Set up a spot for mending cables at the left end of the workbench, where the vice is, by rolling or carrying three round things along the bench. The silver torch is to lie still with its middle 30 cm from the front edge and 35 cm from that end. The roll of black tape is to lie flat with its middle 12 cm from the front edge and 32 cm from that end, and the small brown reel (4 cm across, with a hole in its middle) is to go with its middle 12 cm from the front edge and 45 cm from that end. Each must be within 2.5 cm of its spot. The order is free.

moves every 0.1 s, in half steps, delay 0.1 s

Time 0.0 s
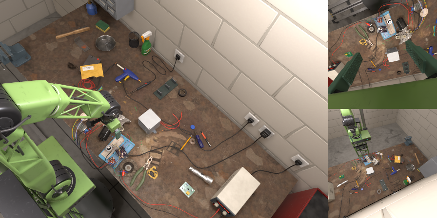C565 R468797359500600500434500575104e413644310

hold
B500498494
B500492479
B500485463
B501482455
B501484459
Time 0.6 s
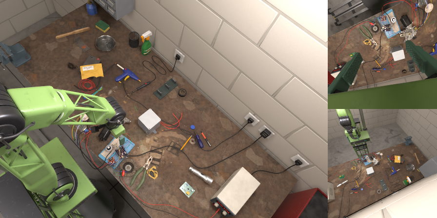C565 R476797350500600500440500580104e416644307

B501490474
hold
hold
hold
hold
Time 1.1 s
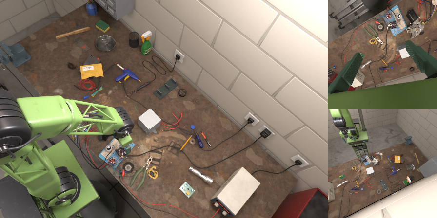C565 R482797342500600500445500584104e421644302

hold
hold
hold
hold
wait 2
R520518494489490502500
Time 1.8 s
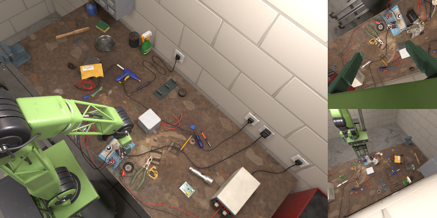C565 R482797342500600500445500583104e421644302

R543538489478478507500
R563552491472470508500
R567554486469466508500
R565554482469464508500
R571558485468462509500
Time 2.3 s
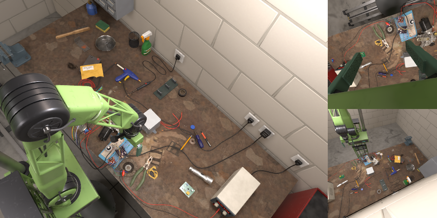C565 R493806340497598481429511570104e442648316

R579560486467460507500
R577560484468460506500
R583562485468458506497
R588564486468456506500
R590564488469454508493
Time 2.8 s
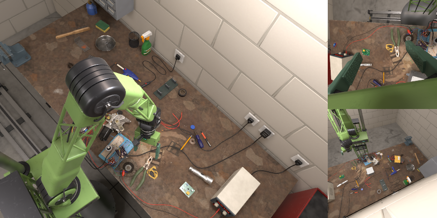C565 R514823336502588453408521534101e474661339

R588564486471454507500
R592566489473454506492
R592566491474454504500
R590566492474454504490
R590568492478456502500
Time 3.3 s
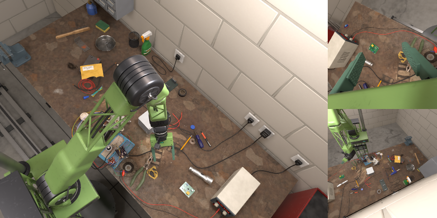C565 R538840333521574436402517488087e501682357

R592570496481456503489
R589570495482456505500
R586570497483456504490
R587574499488456503500
R585576500489458502491
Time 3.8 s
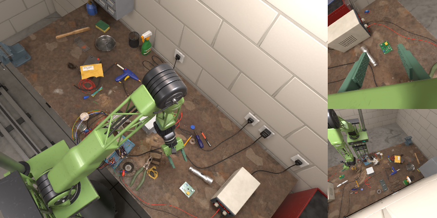C565 R562859331544563436415507449062e523704365

R583578499491460501500
R580580503494458502494
R578582503497458502500
R572584501498464501500
R567586500500478500500
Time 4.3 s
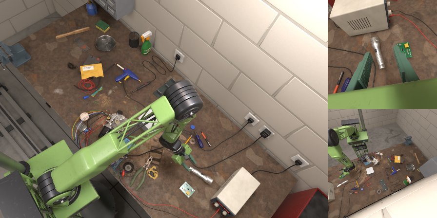C565 R584881332563560452440500420048e544727362

R557584499502488499500
R544572498501496497500
R528554496
R513528499
hold
